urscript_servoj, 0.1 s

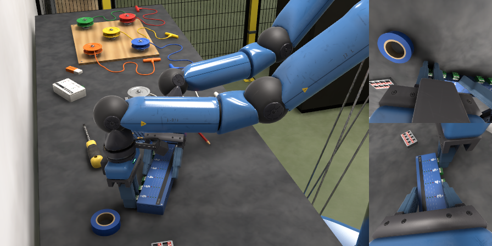R joints -33 38 52 38 -63 120, 581 250 878, 9 70 -71, 99 -12 1, 60. L joints 11 43 52 -2 -102 -19, 638 334 866, -12 2 -99, -13 -99 0, 15. Torso joints 670. Base. Camera 475 1090 1565, 5 -84 -54, -100 -6 0
servoj([-0.5717, 0.6718, 0.8995, 0.6554, -1.1010, 2.0952]) # right
rq_move(92) # right
servoj([0.1926, 0.7578, 0.9015, -0.0433, -1.7723, -0.3265]) # left
rq_move(215) # left
set_torso([0.670])
set_base([0.000, 0.000, 0.0000])

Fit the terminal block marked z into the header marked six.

servoj([-0.5699, 0.6783, 0.8845, 0.6610, -1.1014, 2.0930]) # right
rq_move(16) # right
servoj([0.1926, 0.7536, 0.9086, -0.0427, -1.7751, -0.3261]) # left
rq_move(174) # left
set_base([0.000, 0.000, -0.0003])
